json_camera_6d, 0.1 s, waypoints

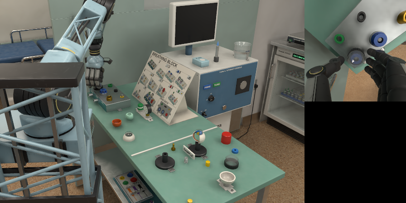R -332 -116 1798, 0 89 45, -25 44 -86, 64, tips 0 -44 176, 30 42 178, 0 43 178, -30 42 178. Base. Camera 790, 0 -89 -45
{"arm": {"position": [-0.332, -0.116, 1.798], "rotation": [0.968, 0.114, -0.224, -0.251, 0.436, -0.864], "gripper": 0.064, "thumb": [0.000, -0.044, 0.176], "index": [0.030, 0.042, 0.178], "middle": [0.000, 0.043, 0.178], "ring": [-0.030, 0.042, 0.178]}, "base": [0.000, 0.000, 0.000]}

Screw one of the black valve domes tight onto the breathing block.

{"arm": {"position": [-0.332, -0.112, 1.800], "rotation": [0.999, -0.018, 0.039, 0.043, 0.449, -0.893], "gripper": 0.064, "thumb": [0.000, -0.045, 0.176], "index": [0.030, 0.043, 0.178], "middle": [0.000, 0.043, 0.178], "ring": [-0.030, 0.042, 0.178]}, "base": [0.000, 0.000, 0.000]}
